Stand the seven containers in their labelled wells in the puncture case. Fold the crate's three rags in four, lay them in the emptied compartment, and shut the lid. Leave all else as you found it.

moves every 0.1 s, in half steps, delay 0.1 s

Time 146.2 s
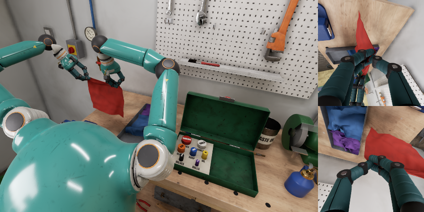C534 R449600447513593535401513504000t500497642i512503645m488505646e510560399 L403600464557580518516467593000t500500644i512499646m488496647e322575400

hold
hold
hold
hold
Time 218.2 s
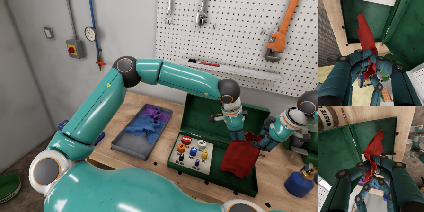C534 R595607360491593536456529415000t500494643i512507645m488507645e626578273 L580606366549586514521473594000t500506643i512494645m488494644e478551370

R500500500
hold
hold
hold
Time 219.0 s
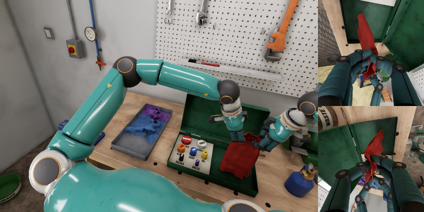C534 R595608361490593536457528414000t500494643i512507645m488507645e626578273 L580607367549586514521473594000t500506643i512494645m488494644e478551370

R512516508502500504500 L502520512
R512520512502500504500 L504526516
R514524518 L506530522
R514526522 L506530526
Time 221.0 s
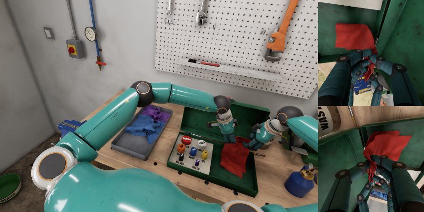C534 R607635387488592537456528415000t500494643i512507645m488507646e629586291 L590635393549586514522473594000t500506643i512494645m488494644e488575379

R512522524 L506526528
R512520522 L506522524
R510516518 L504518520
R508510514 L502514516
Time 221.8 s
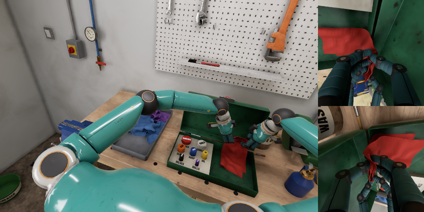C534 R610642394488592537456529415000t500494643i512507645m488507646e630590298 L593642400549586514522473594000t500506643i512494645m488494644e492583379

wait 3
R502498498 L496500500
R500498494 L494502498
R498500490502502502500 L492504496
R496502486 L492504490502498502500
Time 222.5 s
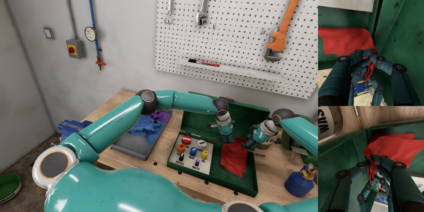C534 R609642394488592537456529415000t500494643i512507645m488507646e630590298 L593642400549586514522473594000t500506643i512494645m488494644e491583379

R494504480502500500500 L490506484504498502500
R492504476502500500500 L488508480
R490506474504502500500 L486510476504500500500
R490510472504502500500 L484512474504498500500
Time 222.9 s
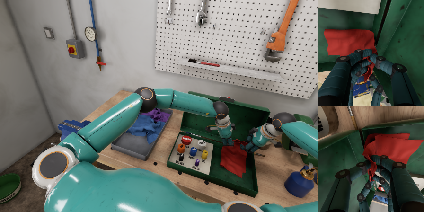C534 R608643390487591539455530416000t500494643i512507645m488507646e630589293 L591643396548586516521471593000t500506643i512494645m488494644e490580379

R490512470504502502500 L484514474504498502500
R490514470504500502500 L486516474504498504500
R490516470504500502500 L486518474504498504500
R492516470504502502500 L486518474504498504500e504478486
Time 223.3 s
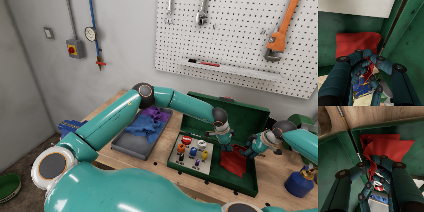C534 R605646384487590542455532417000t500494643i512507645m488507646e630587287 L589646390548586519520468593000t500506643i512494645m488494644e489576379

R492516470504502504500 L486520474504498504500e506480484
R490516472504502504500 L486520474504498504500e508486486
R490516472504502502500 L486522476504498504500e508488486
R492518474504502502500 L486522478504498504500e508484482
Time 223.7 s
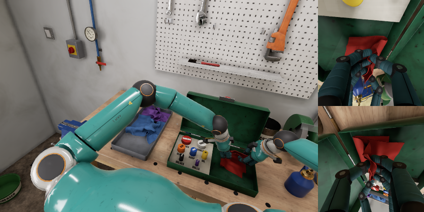C534 R602650378486588545453534419000t500494643i512507645m488508646e629585280 L586650384546586522520466592000t500506643i512494645m488494644e490572375

R492520474504500502500m500486493 L486522478e510488484
R494520474 L486524478504500502500e510494488
R494518480502502502500 L488524482504500502500
R496520482502502502500 L488524486
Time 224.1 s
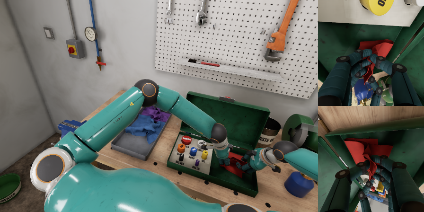C534 R600654373485587547453536419000t500494643i512507645m488508646e628583275 L584654380545586524519464591000t500506643i512494645m488494644e492570372

R498516486 L490520490502498504500
R498512490 L492516492
R500506492 L494512496
R500504494 L494508498
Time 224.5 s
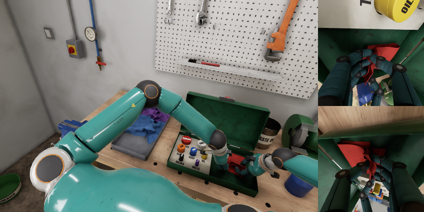C534 R599658370485586548452536420000t500494643i512507645m488508646e627582274 L583658376544586526519463591000t500506643i512494645m488494644e494570371

hold
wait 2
Rt500513493i500489495m500487494 Lt500487493i500511495m500509496
R504496498t500504498i500496498m500495497 Lt500496498i500503498m500502499
Rt500493502i500506501m500505500 L498500502t500507502i500493501m500493502
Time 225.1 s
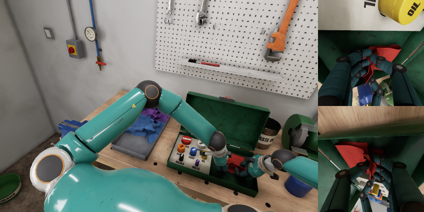C534 R599659369485586548452536420000t500494643i512507645m488508646e627582274 L582659376544586526520463591000t500506643i512494645m488494644e494570370

R504494500t500489503i500509502m500508501 L498498502t500511503i500490502m500491503
Rt500488502i500510501m500509501 Lt500512503i500489502m500490503
Rt500493501i500505501m500505501 Lt500507501i500494501m500495501
Rt500498500 Lt500502500
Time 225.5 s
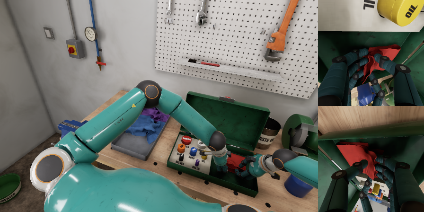C534 R599658369485586548452536420015t500483645i512516646m488515646e627582273 L582659376544586526520463591015t500517646i512485646m488485647e494570370

Rt500497500i500503500m500503500 Lt500503500i500497500m500497500
L500498500
R498498500502500500500t500497500i500503500m500503500 Lt500503500i500497500m500497500
Rm500502500 L500498500
R500498500 L500498500
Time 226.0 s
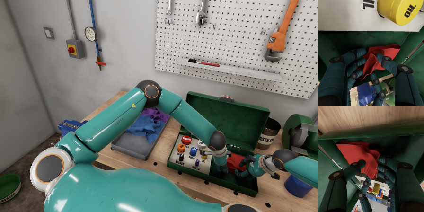C534 R599658369485586549452537421022t500480645i512519647m488519647e627582273 L582658376544586526520463591022t500520646i512481647m488481647e494570370

hold
hold
hold
R500500496496500502500 L498500498498502502500
R498500494492498502500 L496498496494502504500
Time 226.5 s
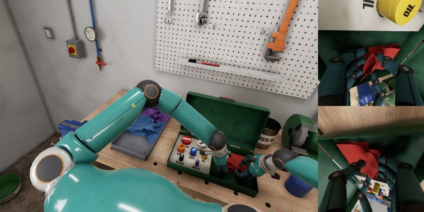C534 R599658369485586549452536420023t500479645i512519647m488520647e627582273 L582658376543586526520463591023t500521645i512480647m488480647e494570370

R498498490486496502500 L494498490488504506500
R498496484482494502500 L494498486484506508500
R498494480478492504500 L492494484482508510500
R498488478476492504500 L488488480480508512500
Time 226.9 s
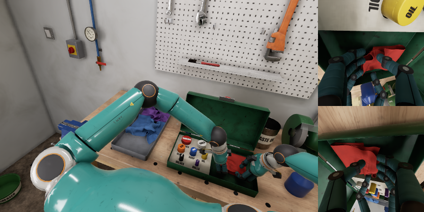C534 R598657366481591538454526415023t500479645i512519647m488520647e627582274 L581657373539591516525473593023t500521645i512480647m488480647e492572374

R496480480482494504500 L486480482484506508500
R498470482492496502500 L486470486492502504500
R500466486496498500500 L486466492
R500464490498500498500 L486464498500500502500
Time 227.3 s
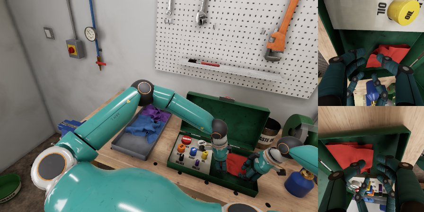C534 R598652361478594527457516411023t500479645i512519647m488520647e627582274 L577652369535594506530483594023t500521645i512480647m488480647e488573377

R500464496 L486464502502500504500
R500466500500500498500 L486464504
R500464500502500496500 L486464506502500502500
R500464500 L484464506502500502500
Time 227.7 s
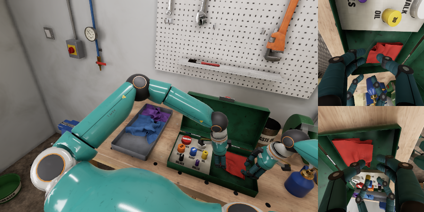C534 R598644361479594527457516411023t500479645i512519647m488520647e626580272 L574644370533594507530483594023t500521645i512480647m488480647e485568377

R500464500500500496500 L484464504502498502500
R502466500500502496500 L486464504502498502500
R500468500 L488468506504500502500
R500472500500500498500 L490474504
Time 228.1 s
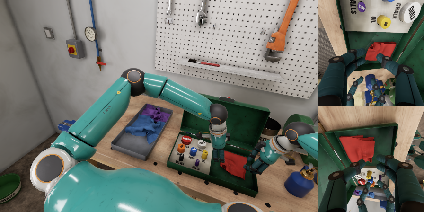C534 R598636360482594528457518412023t500479645i512519647m488520647e626579271 L571636371532594509530481594023t500521645i512480647m488480647e481563377

R500482500 L492482502
R500490500 L496488502
L498496500500500502500
L500498500
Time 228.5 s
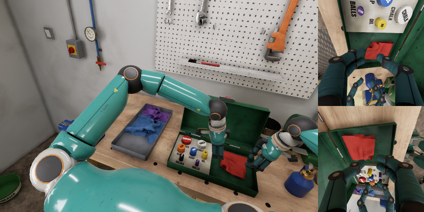C534 R598632360483595528457518411023t500479645i512519647m488520647e626579271 L569633372532594510530481593023t500521645i512480647m488480647e479561377

hold
hold
R500500500 L496500502502502500500
L490498506502508502500
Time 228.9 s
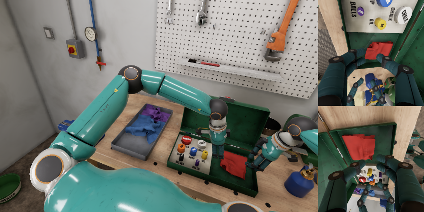C534 R598632360483595528457518411023t500479645i512519647m488520647e626579271 L569633371531595510530481593023t500521645i512480647m488480647e480560377

L482496514504516502500
L476496518504522504500
L468492522506528506500
L464490526508534506500
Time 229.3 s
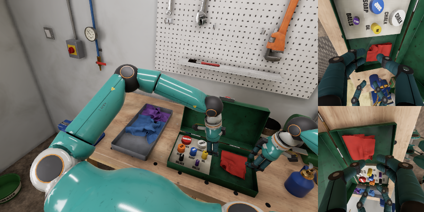C534 R598632360483595528457518411023t500479645i512519647m488520647e626579271 L565632375530595509543479588023t500521645i512480647m488480647e476561379

L464490526508536506500
L464492526508534508500
L462492528508534508500
L462492528508534506500
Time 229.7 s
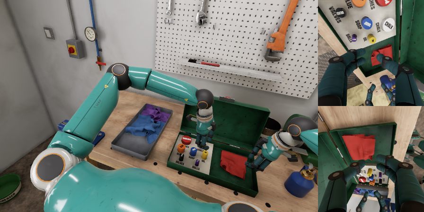C534 R598632360483595528457518411023t500479645i512519647m488520647e626579271 L556629381527596507566476571023t500521645i512480647m488480647e468562384

L464490526508534506500
L464490526508534508500
L462492526508534508500
L464492526508534506500
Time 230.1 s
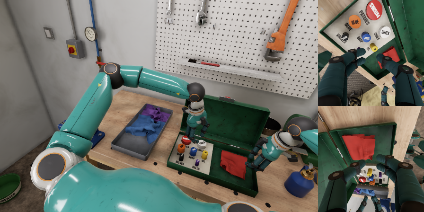C534 R598632360483595528457518411023t500479645i512519647m488520647e626579271 L548627387524597506583476550023t500521645i512480647m488480647e461563388

L464492526508534506500e470500508
L462494526508534508500e470502508
L462496528508536508500e470504508
L464498528508536506500
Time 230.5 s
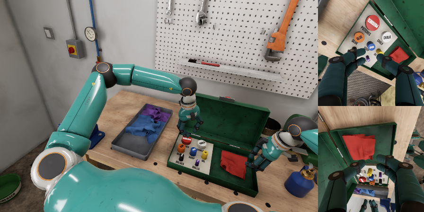C534 R598632360483595528457518411023t500479645i512519647m488520647e626579271 L540626393521597506594478525023t500521645i512480647m488480647e454564390

L464496526508534506500
L462494526508534506500
L462498526508534506500
L462500526506536506500
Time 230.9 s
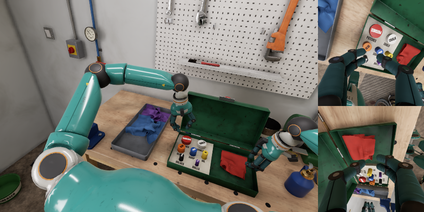C534 R598632360483595528457518411023t500479645i512519647m488520647e626579271 L531625399519598507598481498023t500521645i512480647m488480647e447565392

L464500526504536506500
L464502526502536506500
L464502526502536506500
L462504528502536506500
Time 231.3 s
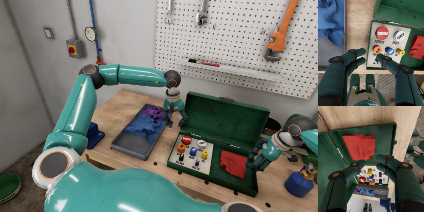C534 R598632360483595528457518411023t500479645i512519647m488520647e626579271 L523625404517599505594486470023t500521645i512480647m488480647e440568394

L462504526500534506500
L464504526500534506500
L464506526502536506500
L462508526502536506500e480508502
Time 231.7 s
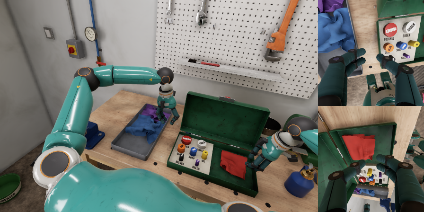C534 R598632360483595528457518411023t500479645i512519647m488520647e626579271 L515626410513599501583490446023t500521645i512480647m488480647e435572396

L462508526500536506500e478506500
L462508528500536506500
L464510526502536506500
L464508526502536506500
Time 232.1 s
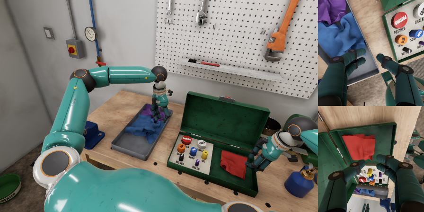C534 R598632360483595528457518411023t500479645i512519647m488520647e626579271 L506628416509600499566493425023t500521645i512480647m488480647e430574396

L464508526502536506500
L462508526502536506500
L462508526500536506500
L464508526500534506500
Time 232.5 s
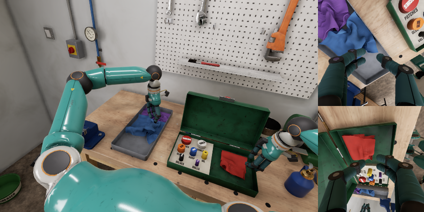C534 R598632360483595528457518411023t500479645i512519647m488520647e626579271 L498630422504600498543497410023t500521645i512480647m488480647e426576397

L464508526502536506500
L462508526502536506500
L462508526502536506500
L462510524500536506500
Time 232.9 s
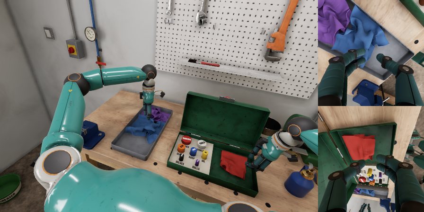C534 R598632360483595528457518411023t500479645i512519647m488520647e626579271 L489632428500600499517499401023t500521645i512480647m488480647e423579397

L464510526500536506500
L464508526502536506500
L462508526502536506500
L462508524502534506500e486498496
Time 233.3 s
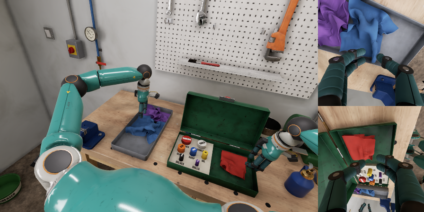C534 R598632360483595528457518411023t500479645i512519647m488520647e626579271 L481634433495600500489500401023t500521645i512480647m488480647e420581397

L468508522500530504500
L474506518500526504500
L480506514500520504500
L488502508502512502500
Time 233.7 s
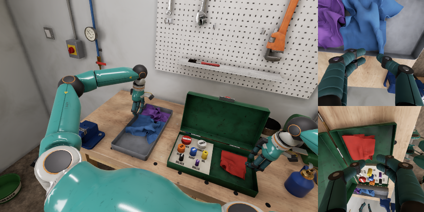C534 R598632360483595528457518411023t500479645i512519647m488520647e626579271 L474635438492600502468499405023t500521645i512480647m488480647e417581396

L496500504
hold
L500500500
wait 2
L500504500
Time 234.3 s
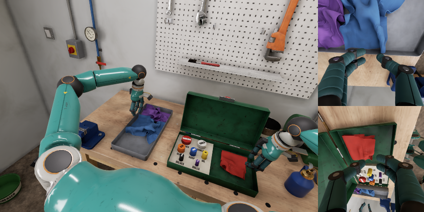C534 R598632360483595528457518411023t500479645i512519647m488520647e626579271 L473636439492600503465500406023t500521645i512480647m488480647e416581396

L498508500t500501500i500499500m500499500
L496516500498500498500
L494522500t500501500i500499500m500499500
L492530500m500499500
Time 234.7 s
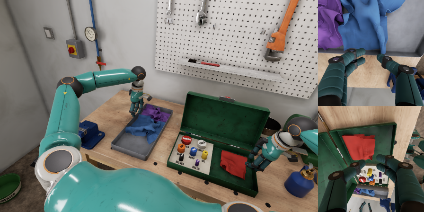C534 R598632360483595528457518411023t500479645i512519647m488520647e626579271 L473638439493600502465499406025t500522646i512480647m488480647e416582396

L492534500500500498500t500501500i500499500m500499500
L492536500
L492536500498500496500
L494536500
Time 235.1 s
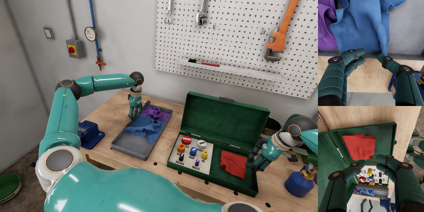C534 R598632360483595528457518411023t500479645i512519647m488520647e626579271 L471646439494600502465500406026t500522646i512479647m488479647e414586396

L496536500
L496536500
L496536500
L496532500
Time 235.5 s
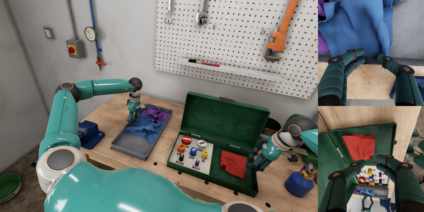C534 R598632360483595528457518411023t500479645i512519647m488520647e626579271 L470654439495600501465499406027t500523646i512479647m488479647e412589397

L498526500
L500518500
L500510500
L500504500
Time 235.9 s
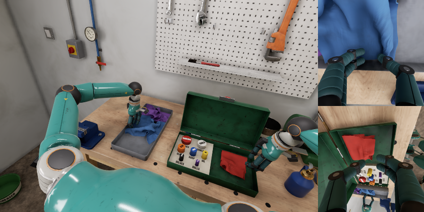C534 R598632360483595528457518411023t500479645i512519647m488520647e626579271 L470659439495600501465499406027t500523646i512479647m488479647e412592397

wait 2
L500500500
L500502500
L500506500
L500508500
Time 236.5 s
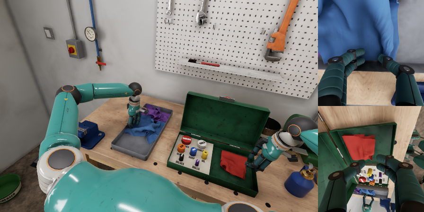C534 R598632360483595528457518411023t500479645i512519647m488520647e626579271 L470659439495600501465499406027t500523646i512479647m488479647e412592397

L500508500
L500508500
L500508500
L500508500
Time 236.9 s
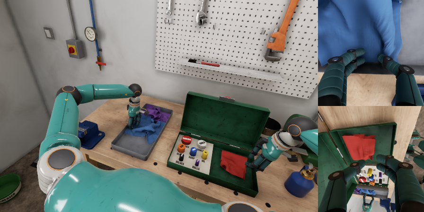C534 R598632360483595528457518411023t500479645i512519647m488520647e626579271 L470661439495600501465499406027t500523646i512479647m488479647e412593397

L500510500
L500500500
Li500498501m500499500
L500500500
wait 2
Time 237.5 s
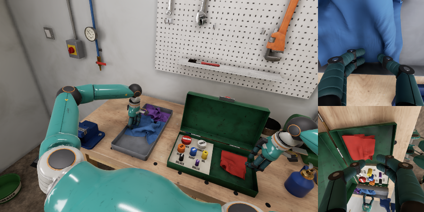C534 R598632360483595528457518411023t500479645i512519647m488520647e626579271 L470661439495600501465499406027t500523645i512479646m488478647e412593397

hold
hold
L500502500
L500504500i500498501
L500506500
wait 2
Lt500498499i500500501m500501499
Lt500493498i500505499m500505499
L500506498t500488496i500509497m500509497
Lt500487496i500510497m500510497
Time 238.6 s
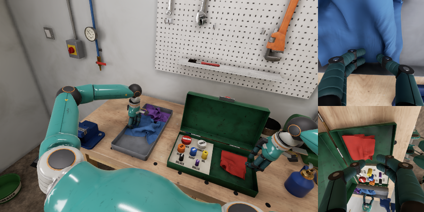C534 R598632360483595528457518411023t500479645i512519647m488520647e626579271 L470661439495600502465500406020t500519644i512482646m488481646e412593397

Lt500487495i500511497m500511497
L498502500t500507504i500495503m500496503
L500504500t500509504i500493503m500494503
L500504500i500493504m500495503
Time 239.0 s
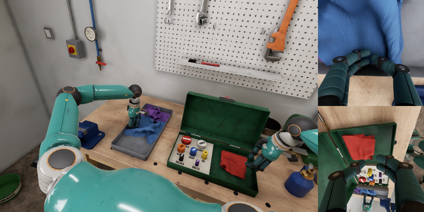C534 R598632360483595528457518411023t500479645i512519647m488520647e626579271 L470662439495600501465499406006t500512643i512489644m488488645e412594397

Lt500503501i500496502
Lt500494499i500503500m500504499
L498508500t500487495i500508497m500510496
Lt500483493i500511496m500513495
Lt500486493i500510496m500511495
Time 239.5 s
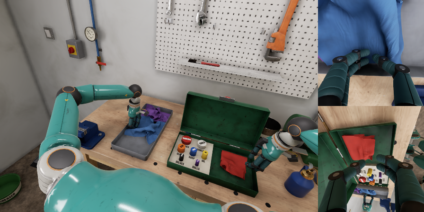C534 R598632360483595528457518411023t500479645i512519647m488520647e626579271 L470662439495600501465500406001t500509643i512491644m488490644e412594397

L500502500t500492497i500507499m500507498
L500502500t500496499i500504500m500504499
L500504500t500509505i500494504m500495504
Lt500504502i500496502m500497502
Lt500507504i500493504m500495503
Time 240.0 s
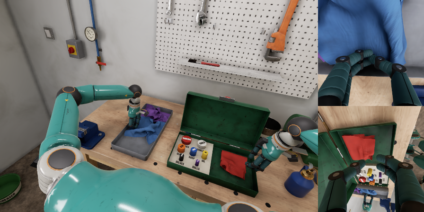C534 R598632360483595528457518411023t500479645i512519647m488520647e626579271 L470662439495600501465500406000t500504642i512496643m488495644e412594397

Lt500501503i500498503m500500502
hold
Lt500499502i500500503m500501502
L498508500t500498501i500501502m500503501
